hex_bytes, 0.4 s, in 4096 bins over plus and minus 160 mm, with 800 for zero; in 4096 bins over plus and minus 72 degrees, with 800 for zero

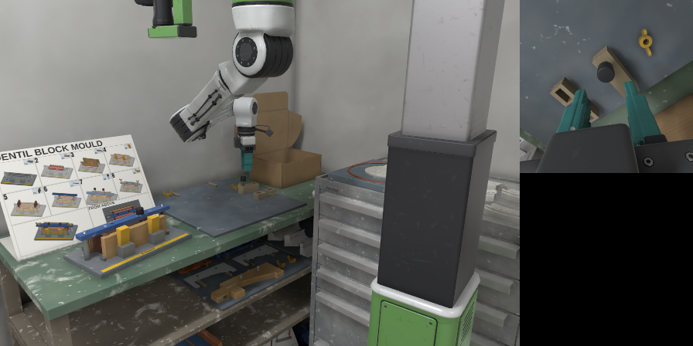R -50 400 1533, 0 100 0, -25 0 97, 40. Base. Camera 515, 0 27 96, 100 0 0

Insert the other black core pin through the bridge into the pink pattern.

8768148AB80080080092C800800800
